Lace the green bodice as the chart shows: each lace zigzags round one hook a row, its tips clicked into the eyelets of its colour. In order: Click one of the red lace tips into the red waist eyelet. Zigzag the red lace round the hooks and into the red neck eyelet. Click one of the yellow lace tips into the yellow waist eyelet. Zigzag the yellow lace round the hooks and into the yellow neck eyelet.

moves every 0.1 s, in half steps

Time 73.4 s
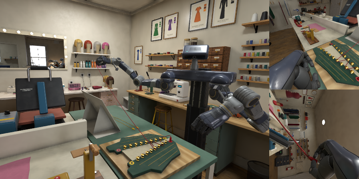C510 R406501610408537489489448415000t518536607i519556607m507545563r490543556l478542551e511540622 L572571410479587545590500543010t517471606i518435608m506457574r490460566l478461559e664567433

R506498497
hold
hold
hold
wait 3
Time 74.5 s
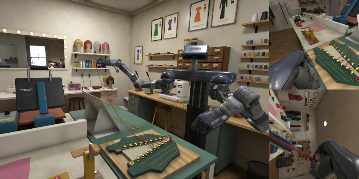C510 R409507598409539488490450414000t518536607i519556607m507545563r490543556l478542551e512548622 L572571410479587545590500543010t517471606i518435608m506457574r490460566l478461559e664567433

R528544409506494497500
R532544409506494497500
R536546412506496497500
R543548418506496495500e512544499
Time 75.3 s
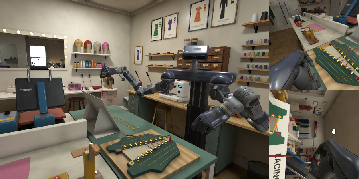C510 R426528563412546484496461408000t518536607i519556607m507545563r490543556l478542551e517568622 L572571410479587545590500543010t517471606i518435608m506457574r490460566l478461559e664567433

R564548434509490493500e512526499
R564548432510492495500e510524497
R564548432510492495500e508522495
R564546432507492493500
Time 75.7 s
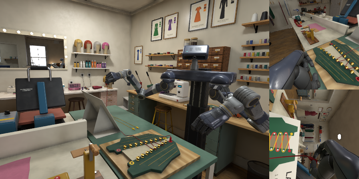C510 R442540546416551482501468405000t518536607i519556607m507545563r490543556l478542551e519573622 L572571410479587545590500543010t517471606i518435608m506457574r490460566l478461559e664567433

R562546430507492493500
R560546428508492495500
R557544424510492495500e488508479
R557544424509492493500e484502477
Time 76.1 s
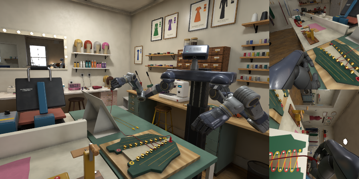C510 R455551529419555481505474403000t518536607i519556607m507545563r490543556l478542551e519577618 L573571410479587545590500543010t517471606i518435608m506457574r490460566l478461559e664567433

R555542423511490493500e477500470
R553542421511488493500e472496462
R551542419511488493500
R549542419511490493500
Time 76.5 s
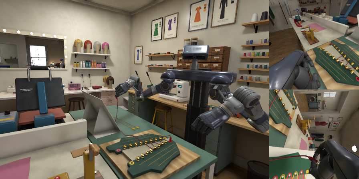C510 R466561511424561480512483402000t518536607i519556607m507545563r490543556l478542551e513577610 L573571410478587545590500543010t517471606i518435608m506457574r490460566l478461559e664567433

R547540417511490493500
R547540415513490493500
R547538415512490495500e468484435
R547538415512490495500
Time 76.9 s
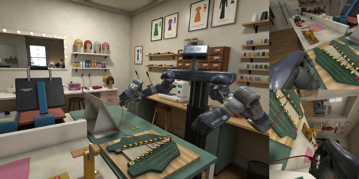C510 R477570492428567481518491402000t518536607i519556607m507545563r490543556l478542551e506575596 L573571410478587545590500543010t517471606i518435608m506457574r490460566l478461559e664567433

R545540418511488493500
R545542418511488491500
R543552424511490493500
R540562430508492495500
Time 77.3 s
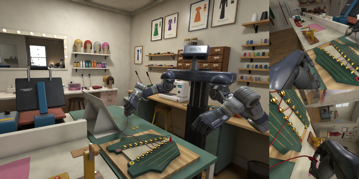C510 R486581474434573482526499403000t518536607i519556607m507545563r490543556l478542551e503573580 L573571410478587545590500543010t517471606i518435608m506457574r490460566l478461559e664567433

R535576445e512524457
R530586457500498500500
R529588463
R531584461
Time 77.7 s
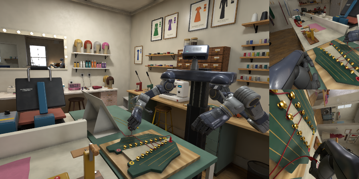C510 R493600464434573482527500404000t518536607i519556607m507545563r490543556l478542551e507581572 L573571410478587545590500543010t517471606i518435608m506457574r490460566l478461559e664567433

R538562452
R547536442
R550516435t503521486i505480483e512496431
R552506433e511486427
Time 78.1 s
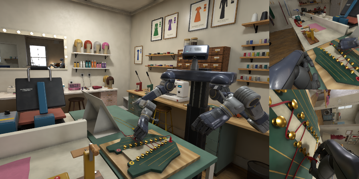C510 R502608452434573482527500404000t518536607i519556607m507545563r490543556l478542551e511584560 L573571410478587545590500543010t517471606i518435608m506457574r490460566l478461559e664567433

R550500433
R550496433
R550496433
R550498433
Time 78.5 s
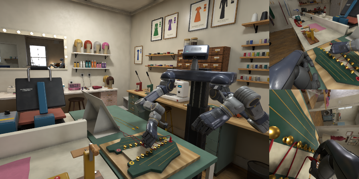C510 R513608436434573482527500404000t518536607i519556607m507545563r490543556l478542551e516581544 L573571410478587545590500543010t517471606i518435608m506457574r490460566l478461559e664567433

R547504438
R543508446
R536510455e528484453
R527510465
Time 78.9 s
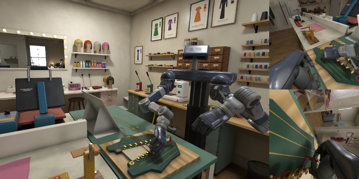C510 R523610422434573482527500404000t518536607i519556607m507545563r490543556l478542551e523577531 L573571409478587545590500543010t517471606i518435608m506457574r490460566l478461559e664567433

R514504483
R506500497
hold
hold
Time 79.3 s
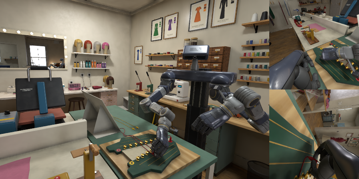C510 R525611420434573481527500404000t518536607i519556607m507545563r490543556l478542551e525577528 L573571410478587545590500543010t517471606i518435608m506457574r490460566l478461559e664567433

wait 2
R498500504
R496500504
R496498504
hold
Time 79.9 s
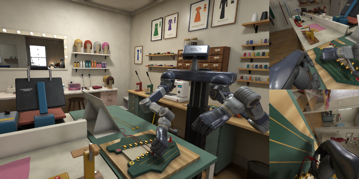C510 R524611421434573481527500404000t518536607i519556607m507545563r490543556l478542551e524577529 L573571410478587545590500543010t517471606i518435608m506457574r490460566l478461559e664567433

hold
R480498500
R459498496
R452494502
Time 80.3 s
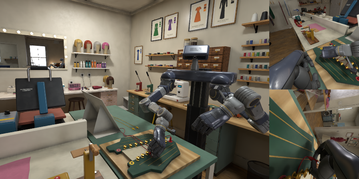C510 R519611420434573482527500404000t518536607i519556607m507545563r490543556l478542551e524576529 L573571410478587545590500543010t517471606i518435608m506457574r490460566l478461559e664567433

R455488516
R459484536
R463482552
R458488564500502500500e467510555
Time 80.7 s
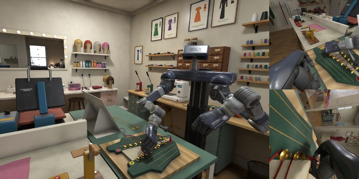C510 R510608426434573481527500404000t518536607i519556607m507545563r490543556l478542551e518577536 L573571410478587545590500543010t517471606i518435608m506457574r490460566l478461559e664567433

R454494572e466510563
R451498577
R451498577
R449490577
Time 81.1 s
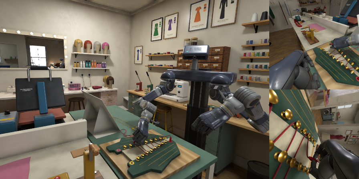C510 R499607442434573482526499404000t518536607i519556607m507545563r490543556l478542551e511581552 L573571410478587545590500543010t517471606i518435608m506457574r490460566l478461559e664567433

R449480577
R452454571
R457430562498502500500e474472549
R465414553490508505500e479474538
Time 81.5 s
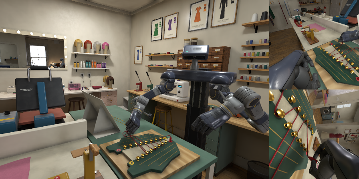C510 R490600456434573481526499404000t518536607i519556607m507545563r490543556l478542551e507580566 L573571410478587545590500543010t517471606i518435608m506457574r490460566l478461559e664567433

R472406547483514510500e487484533
R478404544483516510500
R478404546485516509500
R474404549485514509500
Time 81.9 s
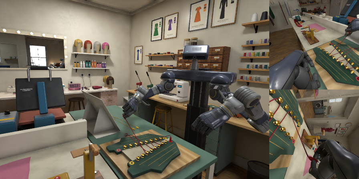C510 R483580466428566480517489402000t518536607i519556607m507545563r490543556l478542551e504576573 L573571410478587545590500543010t517471606i518435608m506457574r490460566l478461559e664567433

R474406551487512509500
R473408553487512509500
R473410557487512507500e488472527
R473412557487512507500e487464531
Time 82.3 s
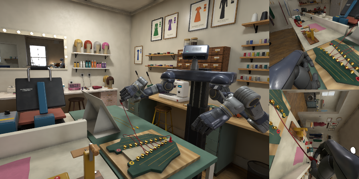C510 R477559477422559480509479403000t518536607i519556607m507545563r490543556l478542551e502571579 L573571410478587545590500543010t517471606i518435608m506457574r490460566l478461559e664567433

R471412557489510507500e489466529
R471412559489510507500e492470527
R469414561489510507500
R466418563489510507500
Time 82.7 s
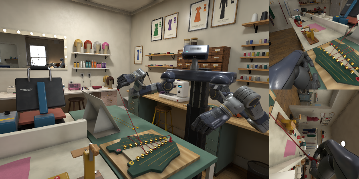C510 R470537491417552481502470405000t518536607i519556607m507545563r490543556l478542551e500564586 L573571410478587545590500543010t517471606i518435608m506457574r490460566l478461559e664567433

R464420564489510507500
R462422566489510507500
R460424568489510507500
R458426570489510507500e501476532
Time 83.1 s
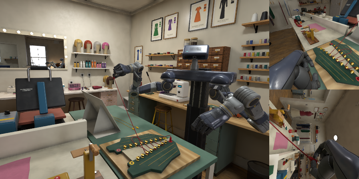C510 R461519505413547483497461408000t518536607i519556607m507545563r490543556l478542551e500559592 L573571410478587545590500543010t517471606i518435608m506457574r490460566l478461559e664567433

R456428570489510507500e503476532
R456430570489510507500t502522485i505480484e505480530
R456432570487510507500
R456434570487510507500
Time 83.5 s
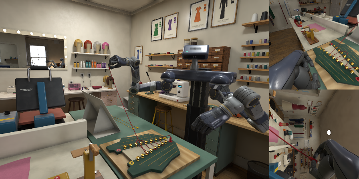C510 R450504521410541486492453412000t518536607i519556607m507545563r490543556l478542551e501554599 L573571410478587545590500543010t517471606i518435608m506457574r490460566l478461559e664567433

R458436566491510507500
R465446553492506505500
R474456543
R481462534498502502500
